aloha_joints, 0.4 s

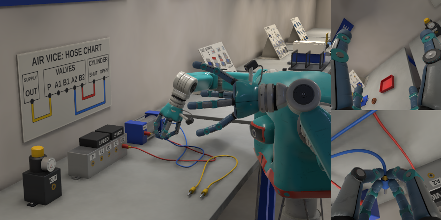R joints 51 74 -42 129 67 -88 63, 435 -309 82, 39 -2 -92, 92 0 39, 14, tips 0 -13 122, 10 0 122, 0 14 123, -16 0 123. L joints -4 66 61 139 -98 64 -70, 356 419 385, 97 -25 -7, -25 -97 -4, 126, tips 0 73 123, 73 0 123, 0 -73 123, -73 0 123. Torso joints 428. Base. Camera 434 1466 623, -1 -97 -24, -100 1 0
[-0.069, 1.153, 1.069, 2.434, -1.714, 1.112, -1.223, 1.00, 0.000, 0.073, 0.123, 0.073, 0.000, 0.123, 0.000, -0.073, 0.123, -0.073, 0.000, 0.123, 0.887, 1.284, -0.731, 2.252, 1.178, -1.540, 1.101, 0.11, 0.000, -0.013, 0.122, 0.010, 0.000, 0.122, 0.000, 0.014, 0.123, -0.016, 0.000, 0.123, 0.428, 0.000, 0.000, 0.000]

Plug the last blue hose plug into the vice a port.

[-0.067, 1.157, 1.069, 2.432, -1.713, 1.112, -1.220, 1.00, 0.000, 0.073, 0.123, 0.073, 0.000, 0.123, 0.000, -0.073, 0.123, -0.073, 0.000, 0.123, 0.991, 1.033, -0.815, 2.061, 1.131, -1.474, 0.908, 0.00, 0.000, -0.003, 0.117, -0.004, 0.000, 0.114, 0.000, -0.004, 0.114, 0.000, 0.000, 0.114, 0.427, 0.000, 0.000, 0.000]
